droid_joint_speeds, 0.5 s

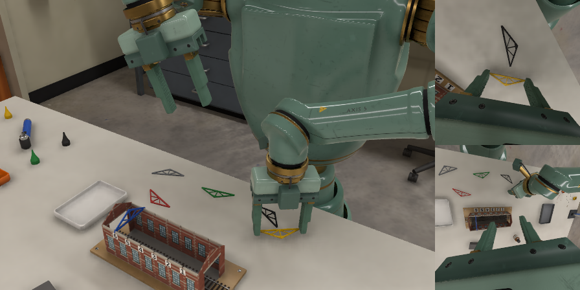R joints 115 31 -86 93 147 -103 85, 497 -72 280, -7 33 -94, -18 92 34, 50. L joints 100 23 -111 110 106 -83 143, 419 68 23, 0 0 -100, -51 86 0, 74. Torso joints 269. Camera 984 230 550, -76 -39 -52, -46 89 0

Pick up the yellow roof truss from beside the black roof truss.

[0.00, 0.00, 0.00, 0.00, 0.00, 0.00, 0.00, 0.54, 0.00, 0.15, 0.14, 0.26, -0.45, 0.13, -0.29, 0.37, 0.000]
